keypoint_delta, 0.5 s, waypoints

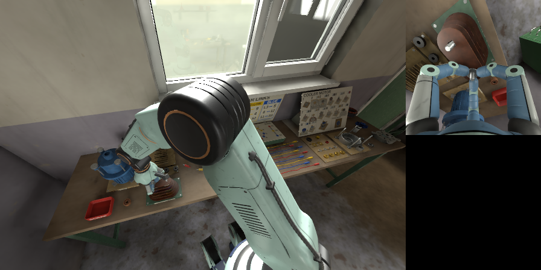R -229 602 272, -1 100 0, -72 0 -70, 16, tips 0 -18 132, 12 8 132, -14 9 133. Base. Head -26 46. Camera 1428, 0 72 70, 100 0 0

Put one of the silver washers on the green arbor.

R500500500513500513487500487t500492500i510505500m491505500 B500500500
